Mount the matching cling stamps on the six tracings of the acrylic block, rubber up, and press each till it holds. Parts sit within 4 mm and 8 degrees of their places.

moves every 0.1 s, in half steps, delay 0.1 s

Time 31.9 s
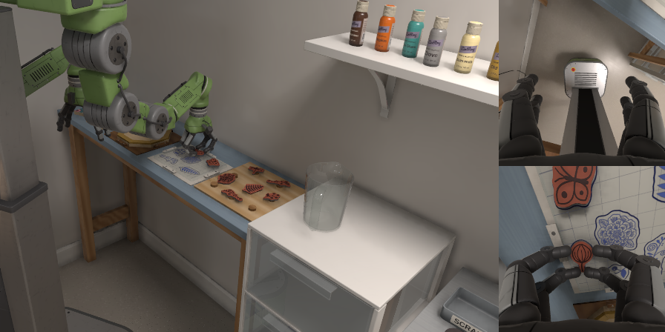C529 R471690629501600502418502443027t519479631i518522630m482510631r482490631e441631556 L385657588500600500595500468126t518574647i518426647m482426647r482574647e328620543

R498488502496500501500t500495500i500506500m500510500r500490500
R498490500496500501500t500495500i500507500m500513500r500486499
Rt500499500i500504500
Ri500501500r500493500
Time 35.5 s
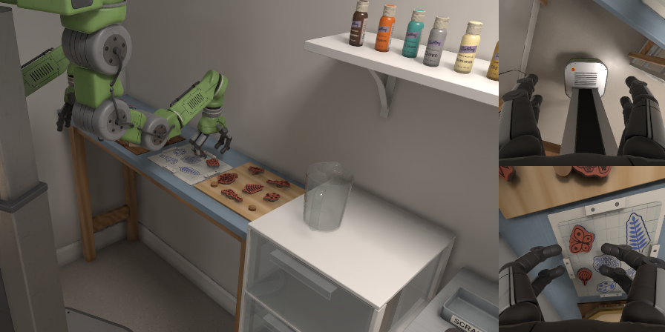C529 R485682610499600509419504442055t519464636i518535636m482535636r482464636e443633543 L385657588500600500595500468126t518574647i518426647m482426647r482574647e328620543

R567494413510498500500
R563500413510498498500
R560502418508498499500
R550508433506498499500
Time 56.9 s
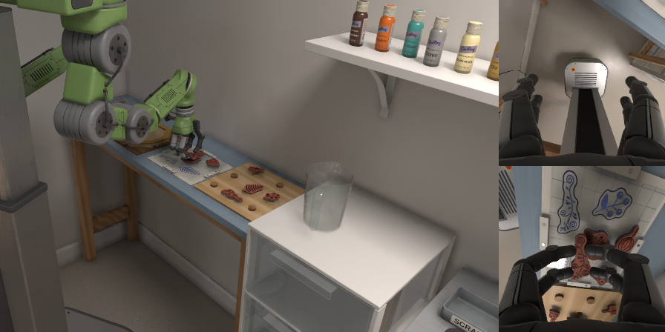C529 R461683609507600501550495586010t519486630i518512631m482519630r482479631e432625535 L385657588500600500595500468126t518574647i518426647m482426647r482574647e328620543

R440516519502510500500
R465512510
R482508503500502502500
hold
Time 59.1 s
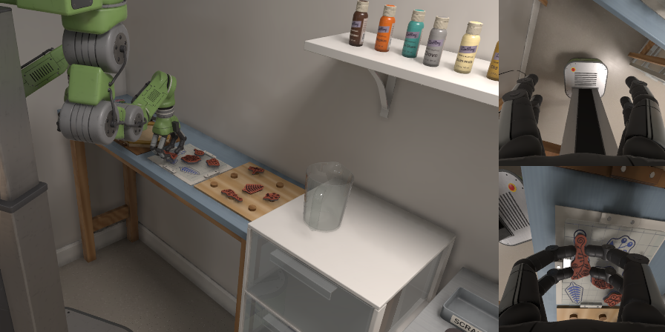C529 R447687614507600501557495582010t519486630i518512631m482519630r482479631e428625537 L385657588500600500595500468126t518574647i518426647m482426647r482574647e328620543

R499514496502500500500
R499512496
R500508498
R500504498
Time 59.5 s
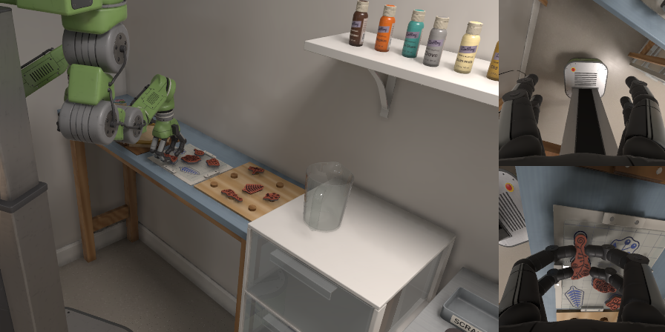C529 R447690613508600502557494582010t519486630i518512631m482519630r482479631e428626536 L385657588500600500595500468126t518574647i518426647m482426647r482574647e328620543

Rt500502500i500489492r500513493
R500500498
hold
Rr500512493
Ri500491494m500495498r500509495
Rt500501500i500497498m500498500r500503499
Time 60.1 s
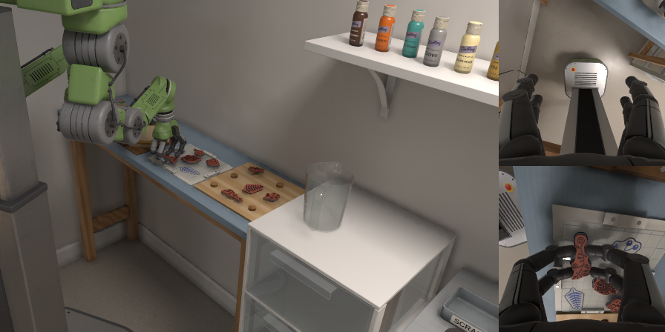C529 R447691613508600502557493582010t519486630i518512631m482519630r482479631e428627536 L385657588500600500595500468126t518574647i518426647m482426647r482574647e328620543

R500496498t500499500i500501500m500501500r500499500
R500492498t500498500
R500488498t500497500i500502500m500503500r500498500
R498488498497500509500t500497500i500503500m500503500r500497500
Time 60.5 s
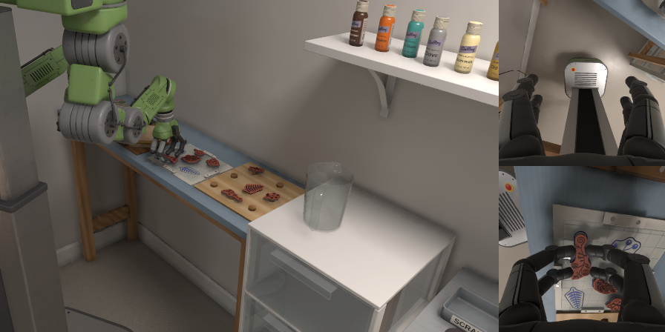C529 R447690613508600502557493582012t519485630i518512631m482519631r482478631e428626536 L385657588500600500595500468126t518574647i518426647m482426647r482574647e328620543

R498490498497500517500t500494500i500510500m500505500r500496500
R500494498496500513500m500502500r500498500
R500496500499500504500r500501500
R500498498
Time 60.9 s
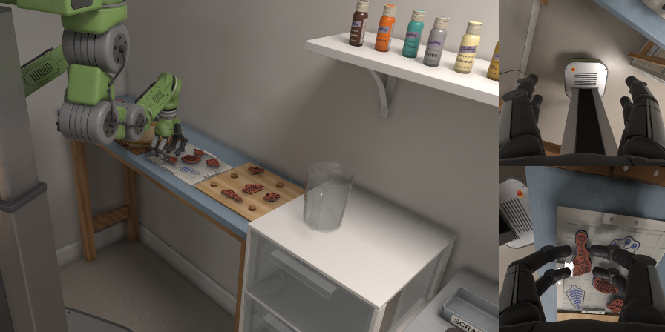C529 R447688613500600500558500582025t519479630i518520631m482524631r482475631e430625538 L385657588500600500595500468126t518574647i518426647m482426647r482574647e328620543

hold
hold
hold
R500500498t500506500i500495500m500495500r500505500
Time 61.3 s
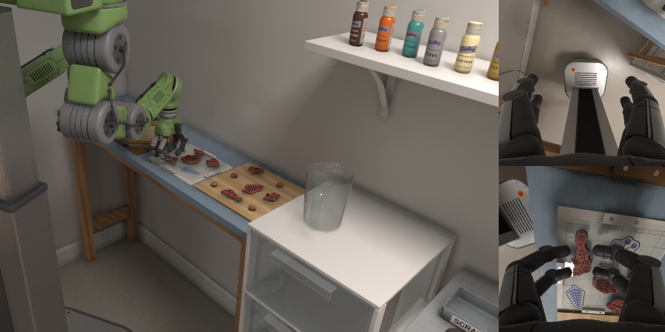C529 R447688613500600500558500582029t519478630i518523631m482523631r482477631e430625538 L385657588500600500595500468126t518574647i518426647m482426647r482574647e328620543

R500502500
R500502500i500495500m500495500r500505500
R500502498i500495500m500495500r500505500
Rt500501500m500495500r500504500
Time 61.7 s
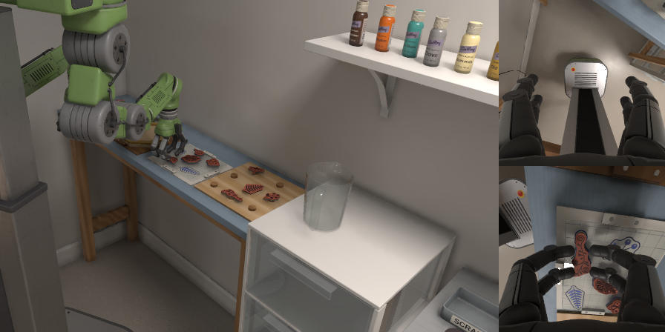C529 R447689613500600500558500582018t519483630i518518631m482518631r482482631e430625538 L385657588500600500595500468126t518574647i518426647m482426647r482574647e328620543

R500502498t500502500r500503500
Rt499500500i500497499m500498499r500503499
R500502498t500502498i500494497m500495497r500506497
R500504498t500499500i500499500m500499500r500501500
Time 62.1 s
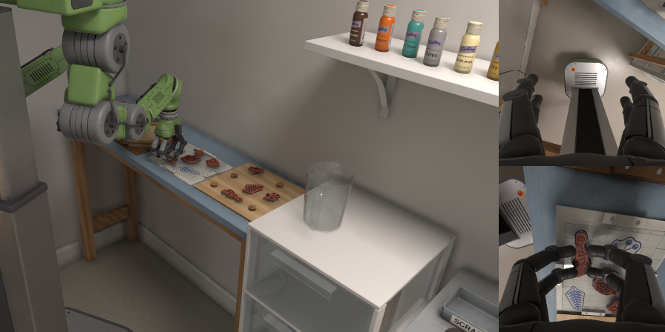C529 R447689613500600500558500582013t518485630i518514630m482514630r482486630e430625538 L385657588500600500595500468126t518574647i518426647m482426647r482574647e328620543

R500506498t500501501i500502501m500501501r500499501
R498504498
R498504498r500498501
Rm500502501r500497501
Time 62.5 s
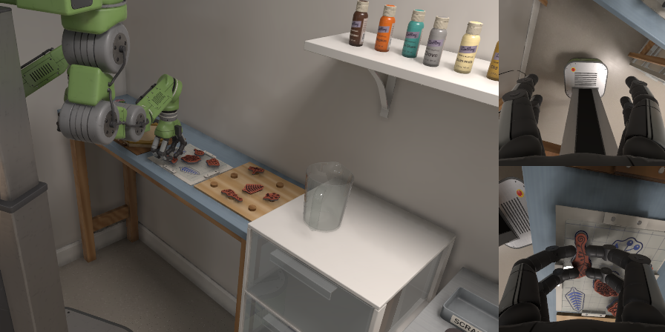C529 R447690613501600500558500582011t518486631i518513630m482513630r482488629e430625538 L385657588500600500595500468126t518574647i518426647m482426647r482574647e328620543

Ri500502501m500502502r500497502
R500502498i500503502m500503502r500496502
R500498498
R500494498r500496502
R498492498i500500499m500503502r500497502
R498492498m500501501r500500501
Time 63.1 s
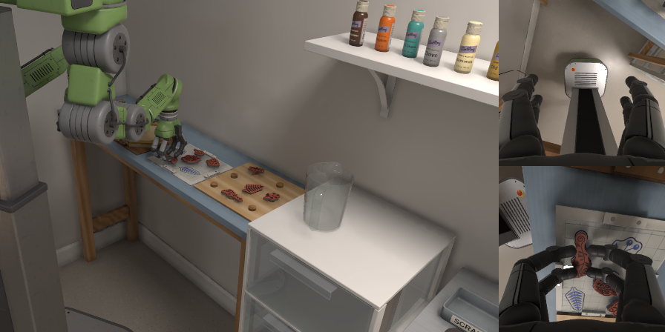C529 R447690613500600500558500582014t518486631i518515631m482515631r482485631e430625538 L385657588500600500595500468126t518574647i518426647m482426647r482574647e328620543

Rm500499500r500501500
Rm500499499r500502499
Rm500499499
R504498497t500497500i500503500m500502499r500498499
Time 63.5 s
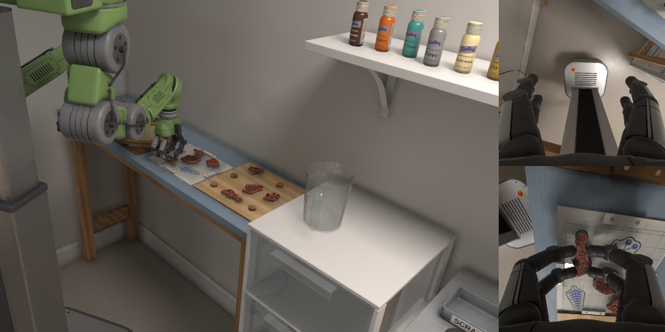C529 R447689613500600500558500582013t518486631i518515630m482515631r482485631e430625538 L385657588500600500595500468126t518574647i518426647m482426647r482574647e328620543

R518488487500498500500t500491500i500508501m500508500r500492500
R538478474500494500500t500487500i500513500m500513500r500487500
R568474457500488500500
R592474443500482500500
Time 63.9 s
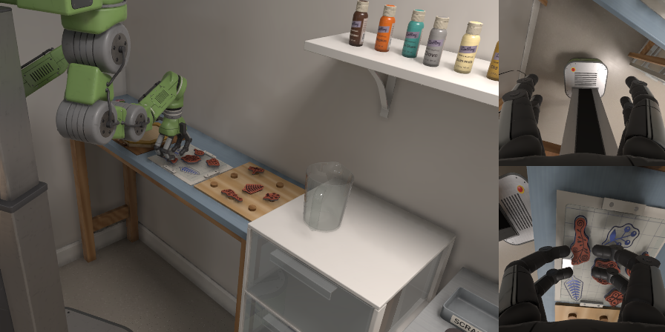C529 R453686610500600500555500584033t518475631i518524631m482524631r482476631e430624536 L385657588500600500595500468126t518574647i518426647m482426647r482574647e328620543

R601476436500482500500e519504477
R603482435500482498500t500499500e520508483
R603486435498482498500
R604486437498482498500
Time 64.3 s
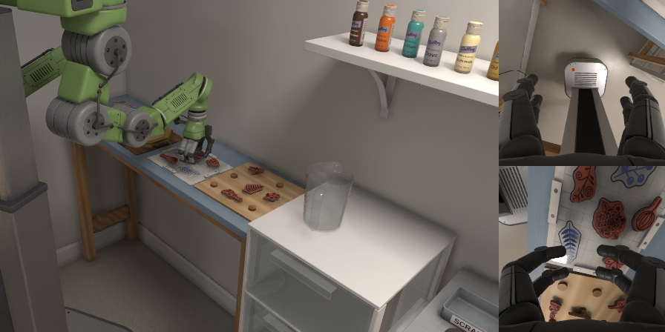C529 R472682598500600501545499589040t518472631i518528630m482528631r482472631e434625531 L385657588500600500595500468126t518574647i518426647m482426647r482574647e328621543

R604490437500482498500
R603492435500480498500
R603492435500480498500
R603494435500482498500
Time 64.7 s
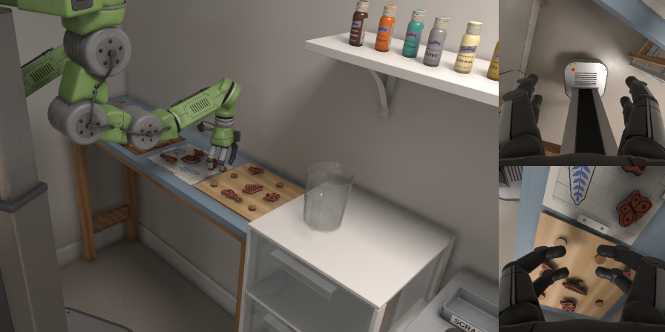C529 R497680583500600501530500595041t518472631i518528630m482528631r482472631e441625530 L385657588500600500595500468126t518574647i518426647m482426647r482574647e328621543

R603498435498482498500
R601500436498482498500
R600504438500482498500
R592506441500484498500
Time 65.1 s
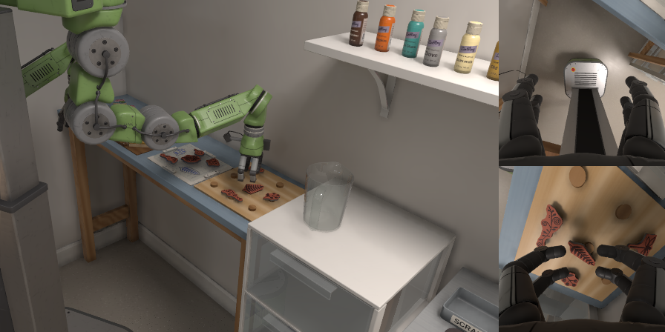C529 R519680570499600500517500599041t518472631i518528630m482528631r482472631e452624530 L385657588500600500595500468126t518574647i518426647m482426647r482574647e328621543

R573508452500488498500
R555510465500490498500
R531510481
R513506492499498496500
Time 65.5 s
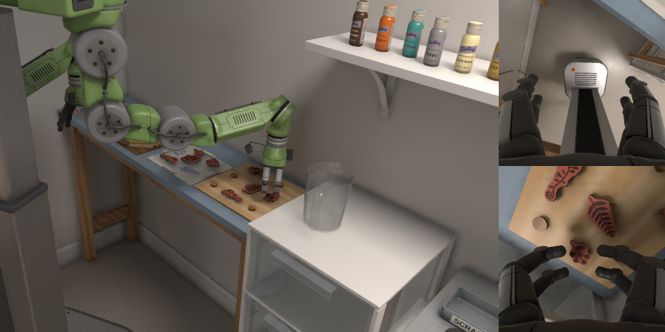C529 R534682561499600500508500600041t518472631i518528630m482528631r482472631e463623530 L385657588500600500595500468126t518574647i518426647m482426647r482574647e328621543

R504502497
hold
hold
hold
hold
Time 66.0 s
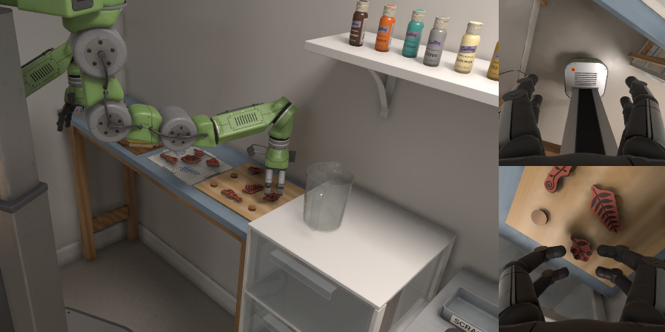C529 R535683560500600500508500600041t518472631i518528630m482528631r482472631e464624530 L385657588500600500595500468126t518574647i518426647m482426647r482574647e328621543

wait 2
R496496499
hold
R496498501
hold
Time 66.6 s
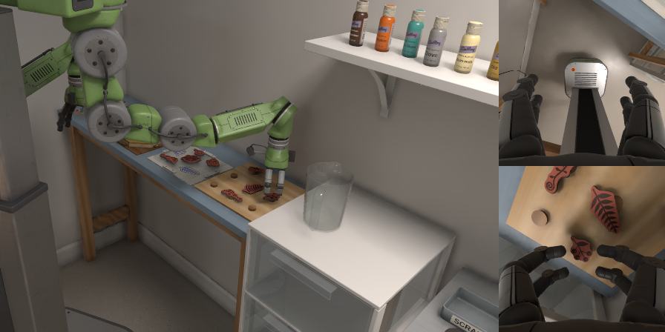C529 R535683560500600500508500600041t518472631i518528630m482528631r482472631e464624530 L385657588500600500595500468126t518574647i518426647m482426647r482574647e328621543

hold
R498510498
R498522498
R498526498
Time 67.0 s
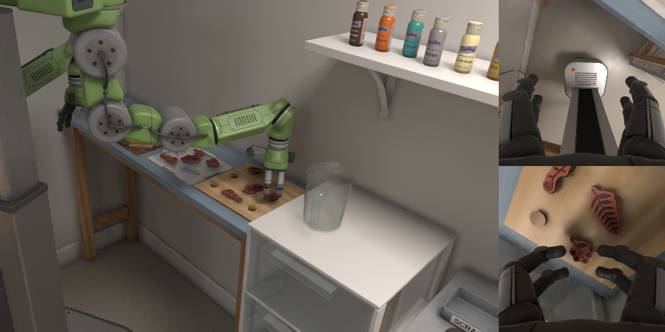C529 R535685561500600500508500600041t518472631i518528630m482528631r482472631e464624530 L385657588500600500595500468126t518574647i518426647m482426647r482574647e328621543

R498522498
R498516498
R498512498
R498506498500500500500
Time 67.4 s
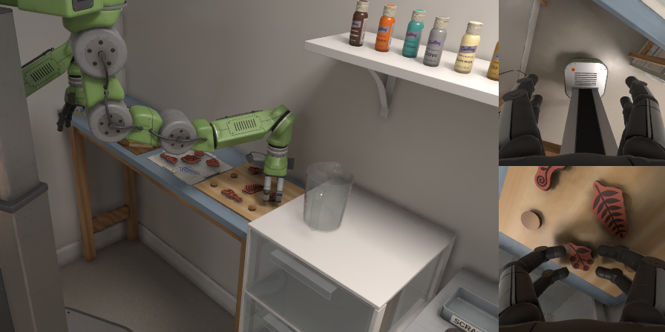C529 R535689560500600500508500600041t518472631i518528630m482528631r482472631e464626530 L385657588500600500595500468126t518574647i518426647m482426647r482574647e328621543

R498502500
R498500500
hold
R498498498
hold
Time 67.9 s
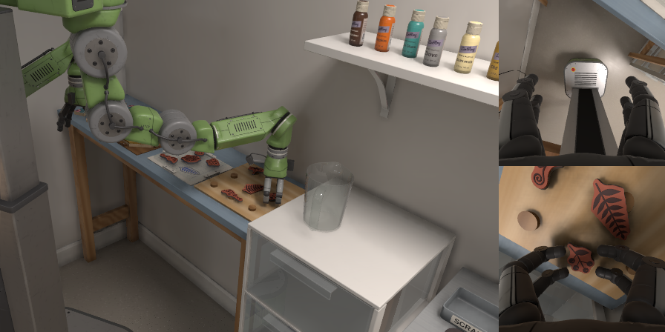C529 R535690560500600500508500600041t518472631i518528630m482528631r482472631e464626530 L385657588500600500595500468126t518574647i518426647m482426647r482574647e328621543

Rt500504500i500498500m500497500r500503500
Rt500506500i500495500m500495500r500505500
Rm500495500r500505500
Rt500503500i500495500m500495500r500505500
Ri500495500m500495500r500505500
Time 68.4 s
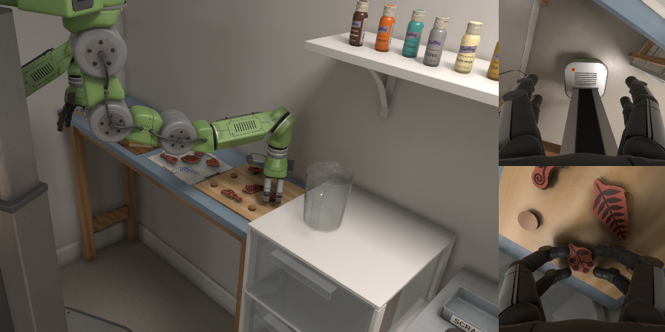C529 R535690560500600500508500600031t518477631i518524630m482523631r482477631e464626530 L385657588500600500595500468126t518574647i518426647m482426647r482574647e328621543

Rt500502500m500495500r500505500
Rt500503500i500495501m500495500r500505500
Rt500503500i500500501m500500499r500500499
Rt500500499i500498499m500497498r500503498
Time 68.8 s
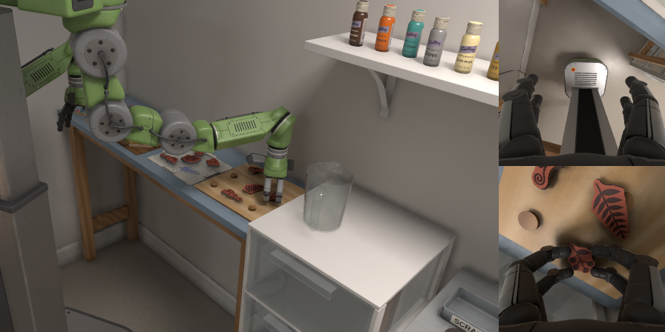C529 R535690560500600500508500600025t518479631i518520631m482520632r482480632e464626530 L385657588500600500595500468126t518574647i518426647m482426647r482574647e328621543

Rt500502498i500494497m500493497r500507497
Rt500502498i500492496m500492497r500508497
R498492498
R498484498
